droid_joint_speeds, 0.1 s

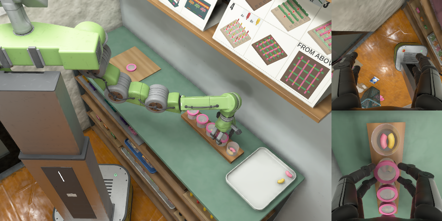R joints 96 26 35 39 137 124 -90, 26 -741 66, 0 0 -100, -65 76 0, 48, tips 19 -32 146, 18 33 146, -18 32 146, -18 -32 146. L joints 36 -34 56 94 67 -156 121, 316 368 67, 0 0 -100, 0 -100 0, 126, tips 18 74 147, 18 -74 147, -18 -74 147, -18 74 147. Torso joints 735. Base. Camera -843 -508 1333, 63 3 -78, 2 -100 -1

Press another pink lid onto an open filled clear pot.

[0.00, -0.02, 0.02, 0.01, -0.01, 0.02, -0.01, 0.58, 0.000, 0.000, 0.000, 0.000, 0.000, 0.000, 0.000, 0.000, 0.000, 0.000, 0.000, 0.000, 0.01, 0.01, -0.01, -0.01, 0.00, 0.00, -0.01, 0.00, 0.000, 0.000, 0.000, 0.000, 0.000, 0.000, 0.000, 0.000, 0.000, 0.000, 0.000, 0.000, 0.000, 0.000, 0.000, 0.00]
